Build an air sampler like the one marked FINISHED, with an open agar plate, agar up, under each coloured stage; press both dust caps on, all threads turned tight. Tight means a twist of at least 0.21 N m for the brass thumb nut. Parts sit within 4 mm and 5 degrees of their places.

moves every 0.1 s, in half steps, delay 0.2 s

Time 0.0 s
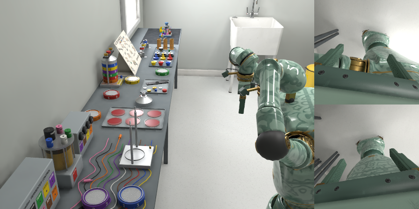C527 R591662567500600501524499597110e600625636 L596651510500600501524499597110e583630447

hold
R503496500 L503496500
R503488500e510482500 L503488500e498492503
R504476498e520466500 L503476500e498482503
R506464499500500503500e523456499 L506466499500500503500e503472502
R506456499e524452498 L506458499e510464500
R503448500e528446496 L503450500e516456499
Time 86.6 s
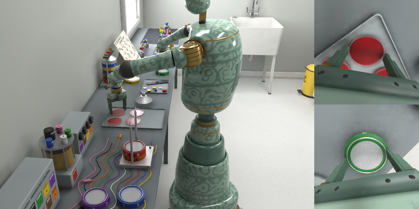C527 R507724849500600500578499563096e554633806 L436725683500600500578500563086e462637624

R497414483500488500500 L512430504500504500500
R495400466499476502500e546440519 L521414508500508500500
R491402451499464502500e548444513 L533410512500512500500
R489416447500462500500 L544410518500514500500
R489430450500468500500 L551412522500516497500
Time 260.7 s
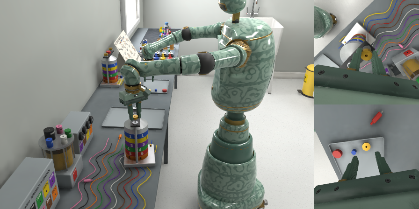C527 R483712760500600500400500499042e548633784 L473665551500600500416500445025e545606559

R502512501 L502504501
hold
hold
hold
R500508500 L502502501
R500518497 L502506501500508500500
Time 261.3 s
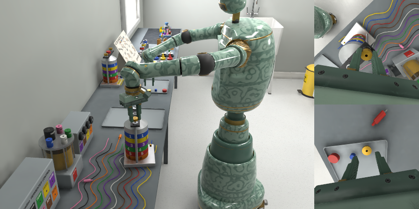C527 R484718759500600500400500498042e548637782 L473667551500600500416500445025e545607558

R500528497 L502504501501546498500
R500534497 L500500503503588500500
R501532498 L500500503504608498500
R500526500 L500500503504612498500
R502522501 L500500503504614498500
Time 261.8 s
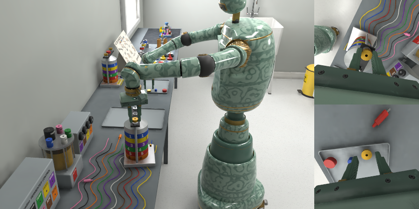C527 R483724758500600500400500498042e547641780 L473667551499600499401499485025e545608558

R500516500 L500498503502614497500e496506502
R500508500 L500498503502612497500
L500498503502614497500
R502500501 L500498503502612497500
L500498503502612497500
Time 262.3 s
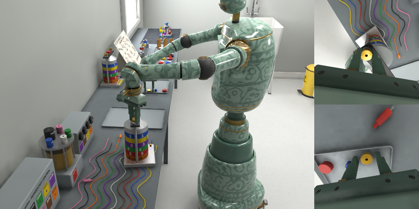C527 R483729758500600500400500498042e547644777 L472668551499600500437499578025e545611558

L499498504502612497500e495506504
Re497494500 L500498503502612497500
L500498503502612497500
L500498503504612498500
L500498503504614498500
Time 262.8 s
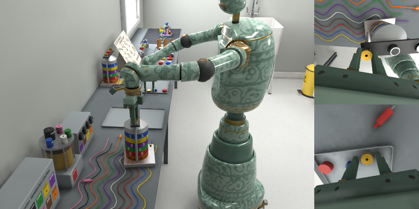C527 R483729759500600500400500498042e547644777 L472668551500600500535500594025e545613558

L500498503504612498500
L500498503504612498500
L500498503504612498500e500502500
L500498503504612498500
L499498502504614498500
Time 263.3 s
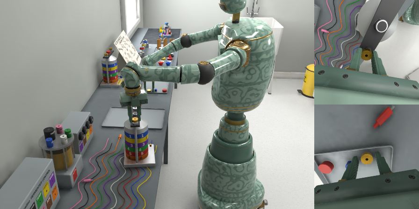C527 R483729758500600500400500498042e546643777 L473668552500600500598500518025e545616558

L499498502502614497500
L499498502502612497500
L499498502504612498500
L499498502503612500500
L499498502503612500500e500504500
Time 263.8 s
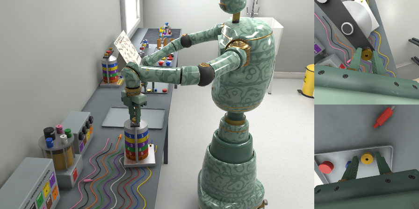C527 R483729758500600500400500498042e546643777 L473668552500600500565500424025e545618557

L499498502501606498500
L498498503501566498500
L498498503503526500500
hold
R500500500500500500460
